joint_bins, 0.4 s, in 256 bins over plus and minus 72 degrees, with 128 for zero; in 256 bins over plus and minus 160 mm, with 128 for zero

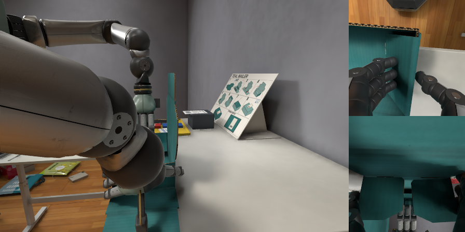R joints 78 54 -105 100 -28 26 -46, 514 -99 30, 0 80 -60, -100 -5 -8, 126, tips 0 -86 139, 23 84 141, 0 85 140, -23 86 139. L joints 100 30 -110 103 -68 6 72, 512 112 59, 0 -10 -100, 1 100 -10, 29, tips 0 22 143, 23 -24 146, 0 -24 146, -23 -24 146. Torso joints 737. Base. Camera 538 -509 269, 12 97 -22, 99 -12 -1

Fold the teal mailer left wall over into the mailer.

128 128 128 128 128 128 128 255 128 128 128 128 128 127 128 128 128 128 129 127 126 121 125 125 124 124 131 60 128 125 128 128 130 127 128 130 127 128 131 128 128 128 128 128
